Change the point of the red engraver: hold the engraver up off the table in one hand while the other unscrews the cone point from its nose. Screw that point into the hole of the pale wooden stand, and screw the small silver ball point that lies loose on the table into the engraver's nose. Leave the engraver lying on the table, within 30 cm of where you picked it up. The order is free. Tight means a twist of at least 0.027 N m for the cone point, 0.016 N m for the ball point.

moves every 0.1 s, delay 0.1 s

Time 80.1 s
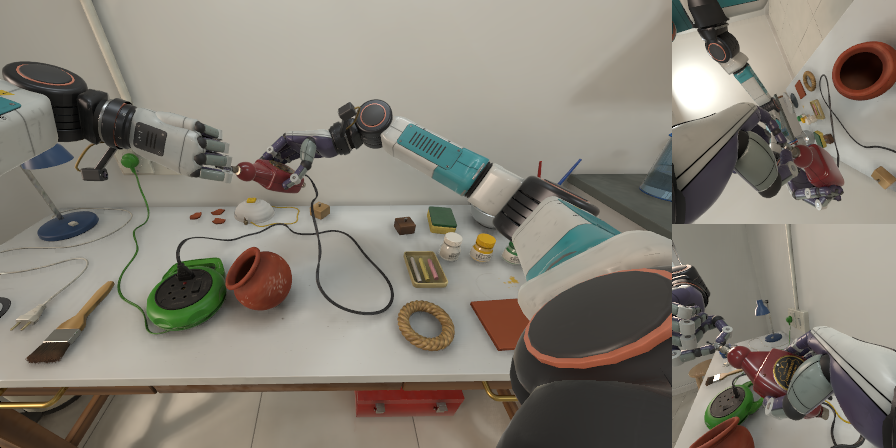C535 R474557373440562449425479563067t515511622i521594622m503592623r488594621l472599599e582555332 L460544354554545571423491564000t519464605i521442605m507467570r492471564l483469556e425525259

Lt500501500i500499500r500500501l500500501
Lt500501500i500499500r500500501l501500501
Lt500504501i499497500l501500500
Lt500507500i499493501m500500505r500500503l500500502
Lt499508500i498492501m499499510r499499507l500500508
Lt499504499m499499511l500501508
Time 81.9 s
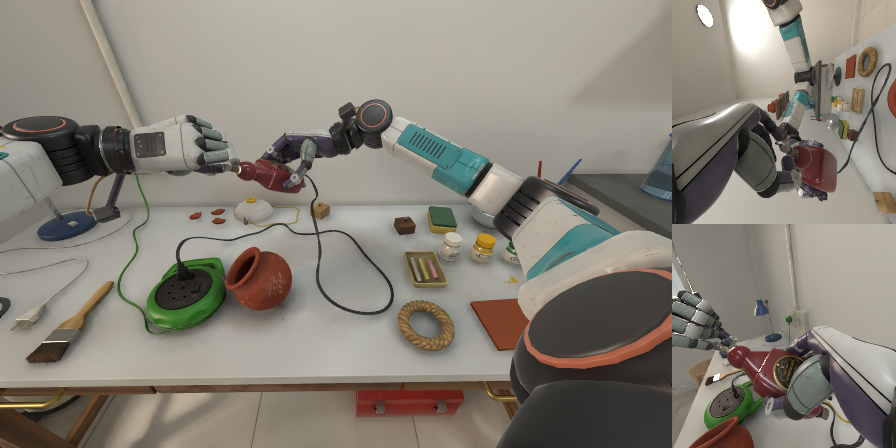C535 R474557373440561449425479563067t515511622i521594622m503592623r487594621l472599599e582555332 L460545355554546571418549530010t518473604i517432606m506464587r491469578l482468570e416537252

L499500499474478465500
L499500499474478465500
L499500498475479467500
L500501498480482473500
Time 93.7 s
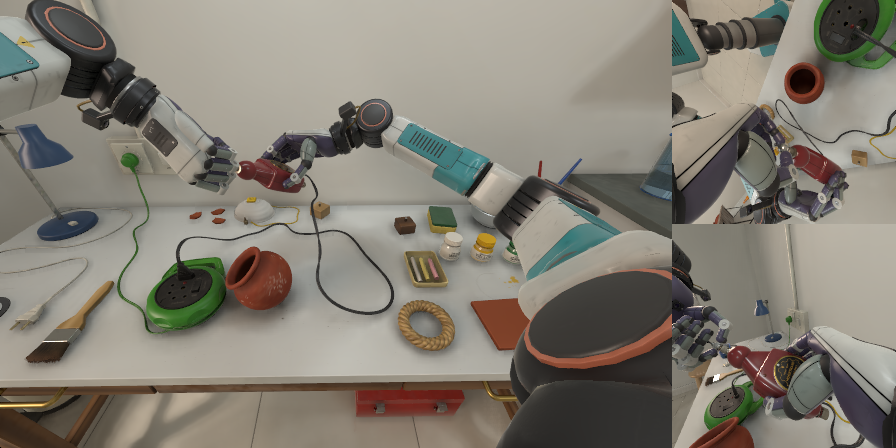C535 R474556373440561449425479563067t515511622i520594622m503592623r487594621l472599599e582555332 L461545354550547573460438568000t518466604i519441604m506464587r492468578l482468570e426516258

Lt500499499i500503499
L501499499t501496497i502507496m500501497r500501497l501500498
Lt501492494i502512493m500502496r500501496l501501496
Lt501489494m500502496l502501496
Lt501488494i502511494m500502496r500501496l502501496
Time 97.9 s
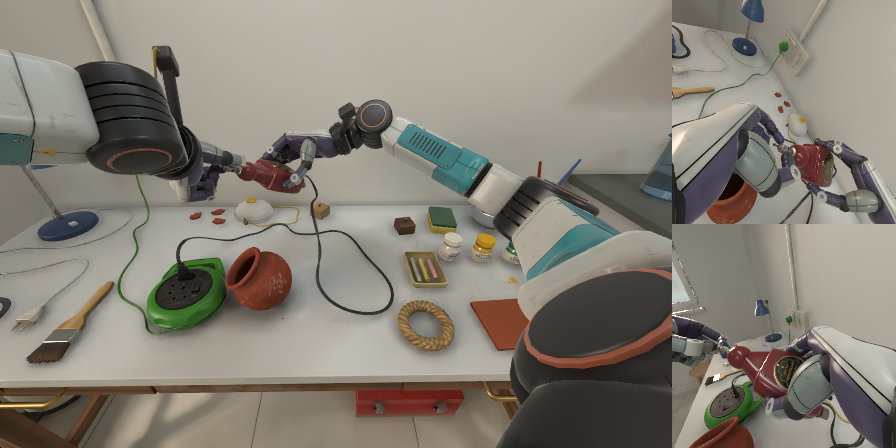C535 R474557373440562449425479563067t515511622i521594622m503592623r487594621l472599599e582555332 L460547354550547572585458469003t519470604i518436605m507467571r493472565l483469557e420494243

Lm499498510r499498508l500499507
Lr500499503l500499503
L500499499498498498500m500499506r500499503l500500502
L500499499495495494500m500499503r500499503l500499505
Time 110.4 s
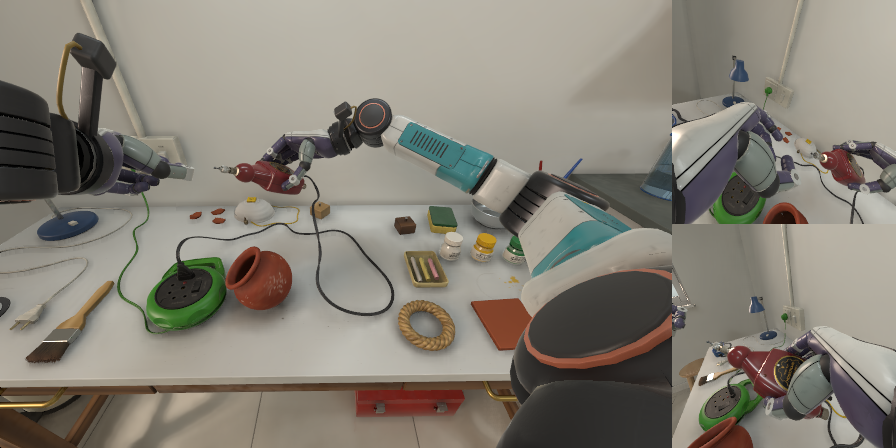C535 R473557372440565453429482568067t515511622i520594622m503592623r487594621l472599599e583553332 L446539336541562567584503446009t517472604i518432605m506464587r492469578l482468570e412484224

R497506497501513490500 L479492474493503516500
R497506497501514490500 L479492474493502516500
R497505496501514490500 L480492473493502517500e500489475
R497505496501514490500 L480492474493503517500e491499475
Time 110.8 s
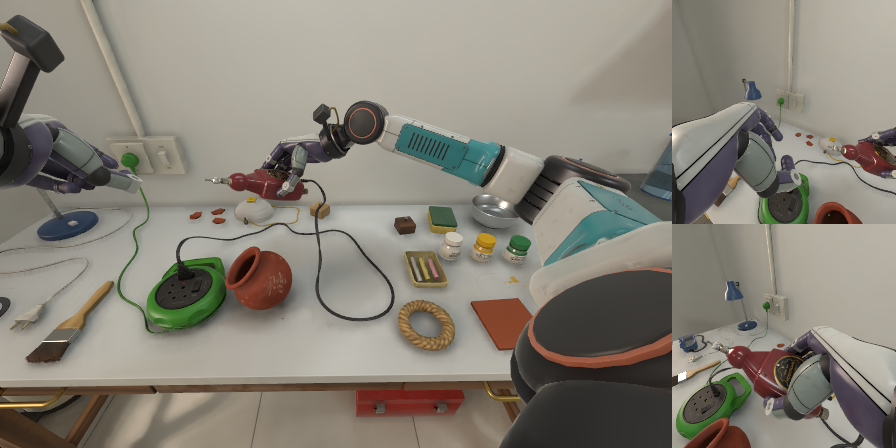C535 R472561372442574466441491580067t515511622i520594622m503592623r487594621l472599599e586547332 L436536325526577559579518442009t517472604i518432605m506464587r492469578l482468570e415474213

R495506497501514490500 L479493474493503516500e488504475
R495506497501514490500 L479492474494503516500e488506475
R497506497502514490500 L480493474493503517500e490506476
R496506497502514490500 L480492474493502517500e492504476
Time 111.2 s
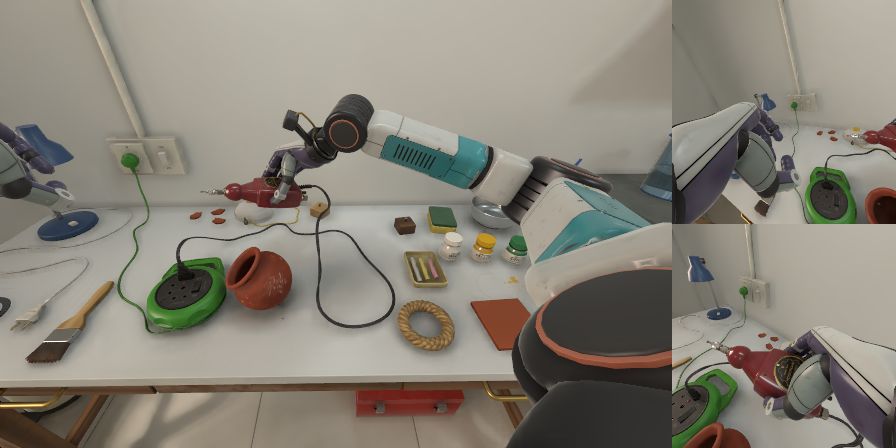C535 R470565371448583479459497591067t515511622i520594622m503592623r487594621l472599599e583548334 L427533313508587549570530436009t517472604i518432605m506464587r492469578l482468570e411475201

R496506497501514490500 L480493474494502516500e493505476
R496510497501514490500 L481494475494503515500e494505477
R496519497501513490500 L483494478494502514500e494506480
R496526497501510492500 L487495483495502511500e495506485
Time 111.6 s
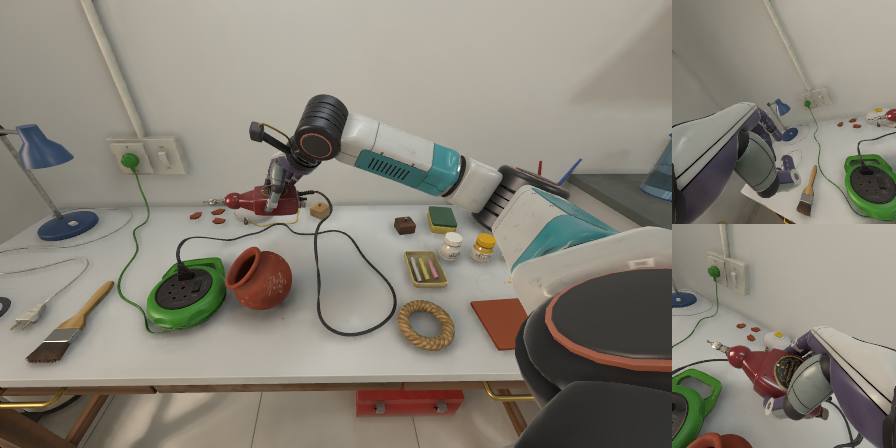C535 R469571371458590491479500598067t515511622i520594622m503592623r487594621l472599599e574552337 L417531302488590541559540430009t517472604i518432605m506464587r492469578l482468570e407478191

R498531498500506495500 L491497488497501508500e497504489
R500533499500503497500 L495498493498501505500
R501533500 L499498497
R500532499
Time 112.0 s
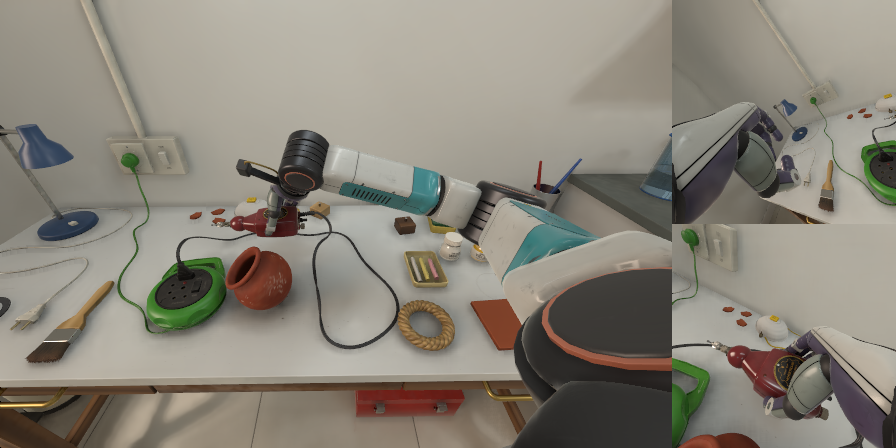C535 R468585370464593495488501599067t515511622i520594622m503592623r487594621l472599599e569558337 L413530297479591537554542427009t517472604i518432605m506464587r492469578l482468570e406480186

R500530499
R501525499
R501519499
R501514499
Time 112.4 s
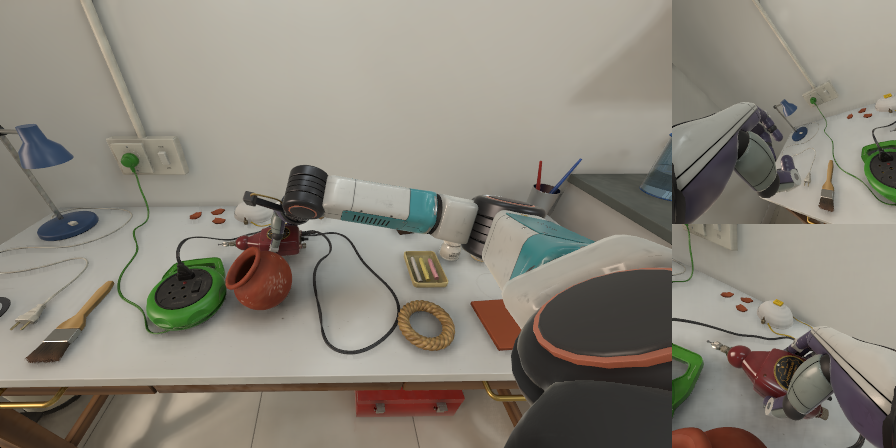C535 R468598370464593495488501599067t515511622i520594622m503592623r487594621l472599599e570563335 L413530297479591537554542427009t517472604i518432605m506464587r492469578l482468570e406479186

R500510500 L500500499
R501506500
R501501500
R501498499
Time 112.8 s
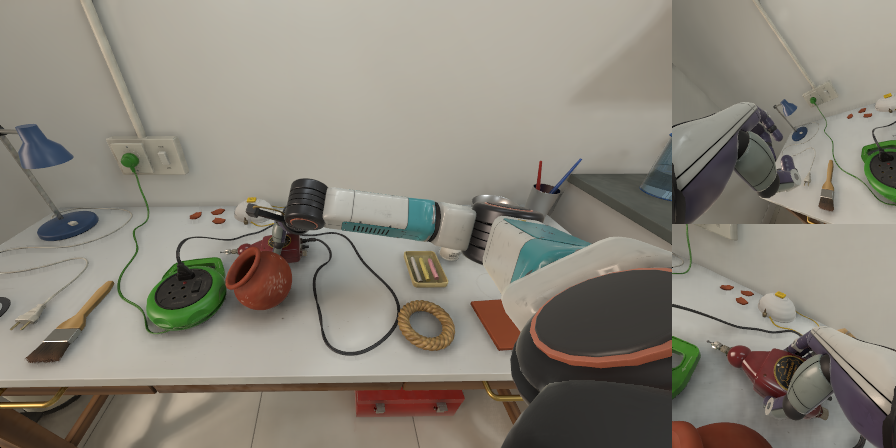C535 R468603370464593495488501599067t515511622i520594622m503592623r487594621l472599599e570565334 L413530297479591537554542427009t517472604i518432605m506464587r492469578l482468570e406479186

hold
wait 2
R500499500t500526494i500491501m501489499r500497500
Rt499500500i500501500m500501500r500501500
Rt500499500
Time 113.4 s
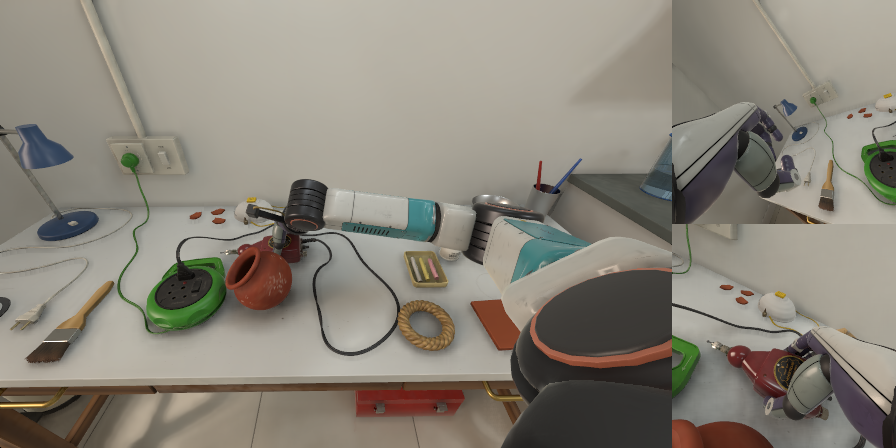C535 R468603370463593495488501599067t515511622i520594622m503592623r487594621l472599599e570565334 L413530297479591537554542427009t517472604i518432605m506464587r492469578l482468570e406479186

Rm500501500
Rt501501500i500501500m500501500r500501500
Rt501500500m500501500r500502500
Rt500496500i500504499m500505500r500505500
Rt500488500i501508498m500508500r500506500l500501500
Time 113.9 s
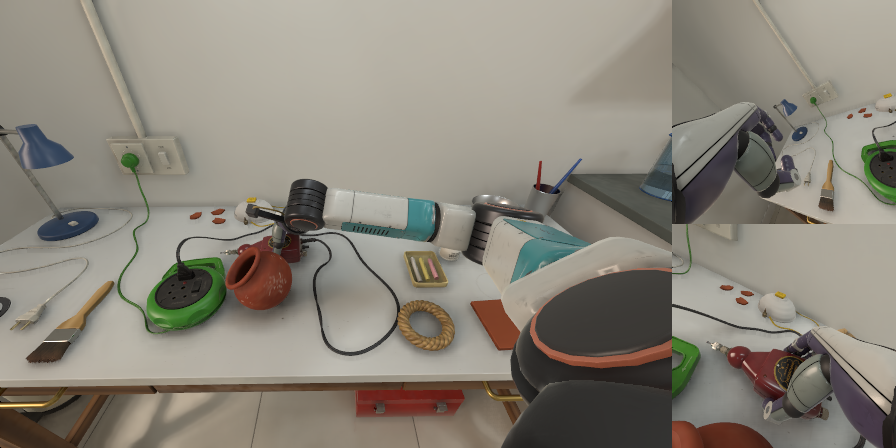C535 R468603370463593495488501599073t516508622i520597621m503594623r487597621l472599599e570565334 L413530297479591537554542427009t517472604i518432605m506464587r492469578l482468570e406479186

Rt500485500m501510500r500506499l500500501
Ri501504499r500504499l500502499
Rt500494499r501503499
Rm500501500r501502499
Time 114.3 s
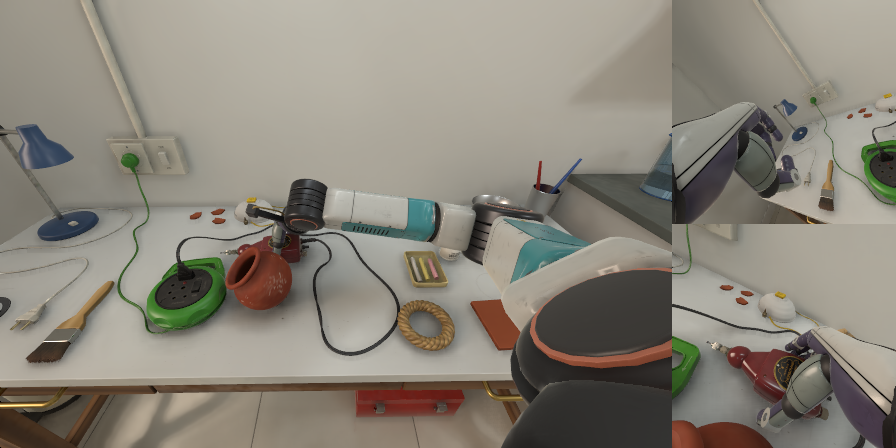C535 R468603370464593495488501599093t515494622i521604619m504604623r487604620l472600599e570565334 L413530297479591537554542427009t517472604i518432605m506464587r492469578l482468570e406479186

Rm500499500
Rm500498500
Ri500499500
Ri500498501
hold
R500496500
R500489500
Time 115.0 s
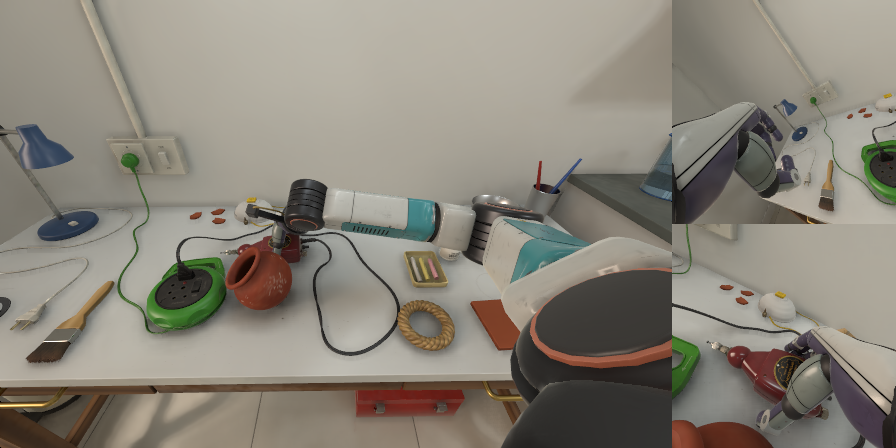C535 R468603370464593495488501599093t515493622i521602619m504603623r488606619l472601598e570565334 L413530297479591537554542427009t517472604i518432605m506464587r492469578l482468570e406479186

R499480501e499491504
R499472502
R498465502
R498462502
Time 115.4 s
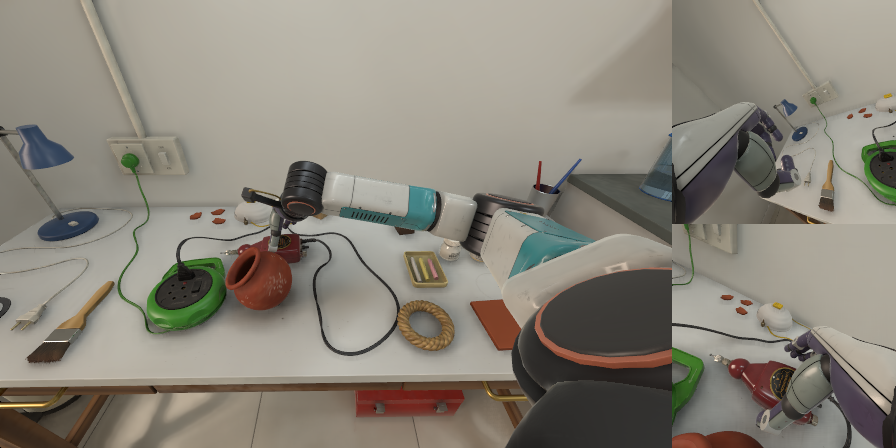C535 R467593371464593495488501599093t515493622i521602620m504603623r488606619l472601598e570562335 L413530297479591537554542427009t517472604i518432605m506464587r492469578l482468570e406479186

R497462501
R498464501r500499500
R498471501r499501499
R499479501r500498500
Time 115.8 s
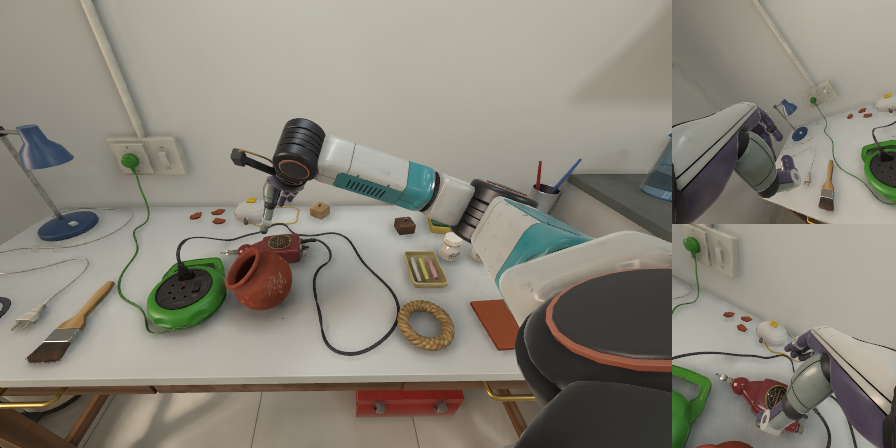C535 R466578372464593495488501599093t515493622i521602620m504603623r488605620l472601598e566558338 L413530297479591537554542427009t517472604i518432605m506464587r492469578l482468570e406479186

R500488501r500498500l500499501
R500495500
hold
hold
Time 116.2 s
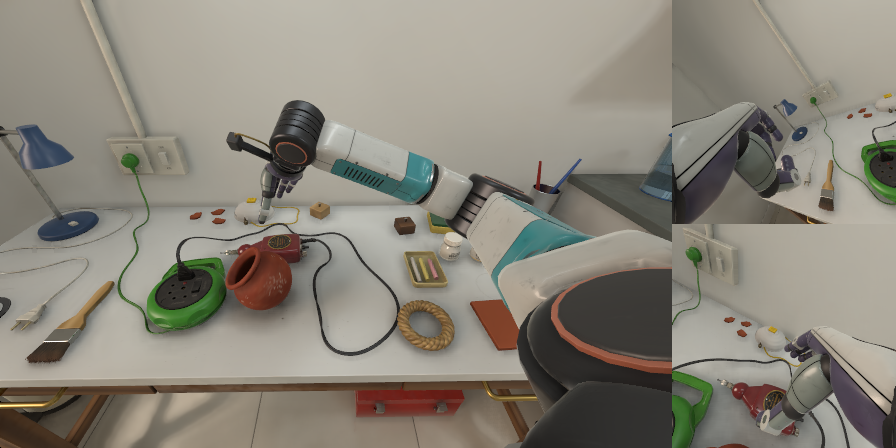C535 R466573372464593495488501599093t515493622i521602620m504603623r488603620l472600599e565557339 L413530297479591537554542427009t517472604i518432605m506464587r492469578l482468570e406479186

hold
Ri499500500m500494500r500498500
Rt500499500i497500499m500474498r500482502l500494503
R500499500t499498500i495501499m501448484r500454494l501474506
Ri495501499m502443468r502440474l506445494
Rt500498500i497501499m501462469r503449463l509441474
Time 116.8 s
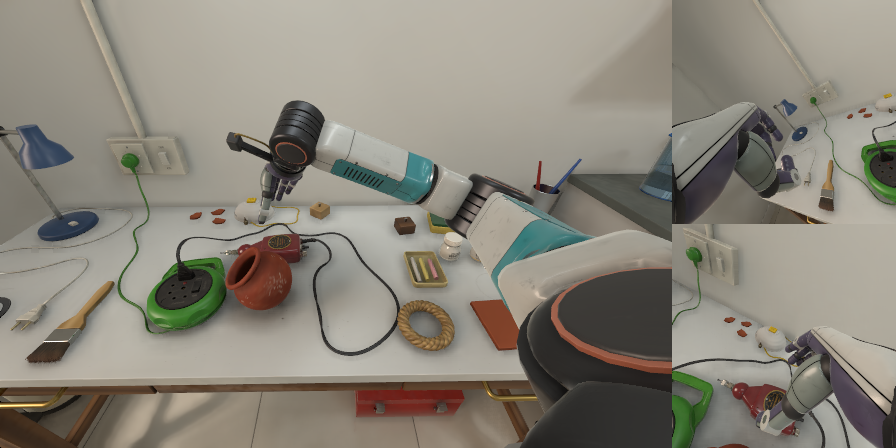C535 R466573372464593495488501599083t515492622i519602619m504577621r487584621l472593603e564557339 L413530297479591537554542427009t517472604i518432605m506464587r492469578l482468570e406479186

Rm501482478r503472465l508461471
Rm501494490r502489480l505484478
hold
Rt500503500i500499501r501498496l502497493
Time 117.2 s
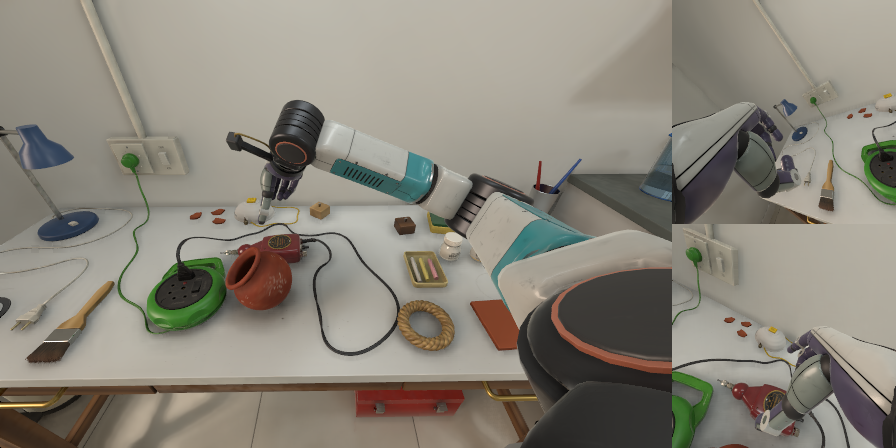C535 R466573372464593495488501599065t515490622i516603618m506537589r491533582l480535578e564557339 L413530297479591537554542427009t517472604i518432605m506464587r492469578l482468570e406479186

R498500501501498499500t500506500i500496502
R496501503502495498500t500509500i500493502
R493502506503492497500t500510500i500491502l501500498
R491502508505490495500t499511500i499491502
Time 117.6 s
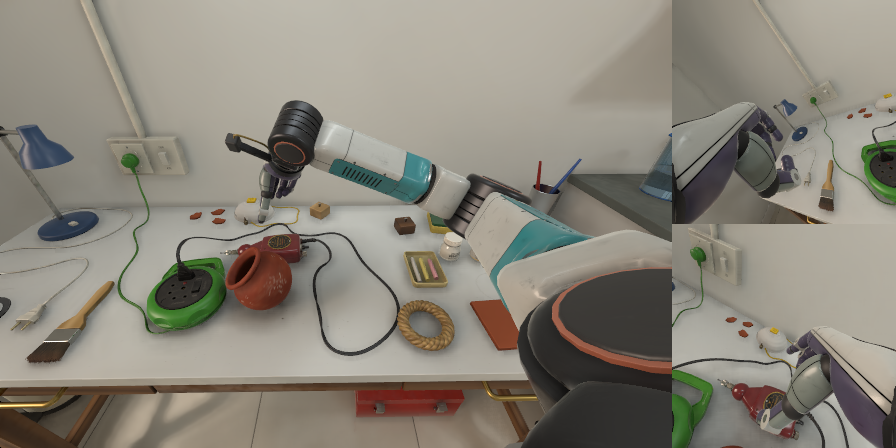C535 R465574373465594495484499599057t515496622i516600620m506536587r492531578l481532572e564557339 L413530297479591537554542427009t517472604i518432605m506464587r492469578l482468570e406479186

R489502509506487494500t499511500i499495501
R488503510506485494500t500511500i500496501
R487503510506485494500t500509500i500494501
R487504510506486493500t500507500i500492501
